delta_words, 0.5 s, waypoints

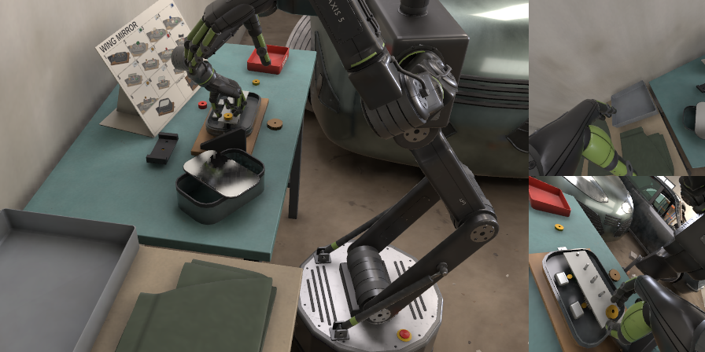R -99 886 1370, 0 100 -1, 95 0 31, 30, tips 15 24 124, 24 69 126, 6 69 126, -10 40 66, -22 39 59. L -53 438 833, 0 100 0, 100 0 9, 96, tips 15 12 123, 21 -106 124, 4 -106 125, -13 -107 122, -28 -104 102. Base. Camera 1791, 1 63 77, 100 -1 0

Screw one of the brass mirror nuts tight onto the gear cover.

R up 2 near 1 ccw 64 open 1t500500500i500501500m500501499l500500500 L right 0 B500500500
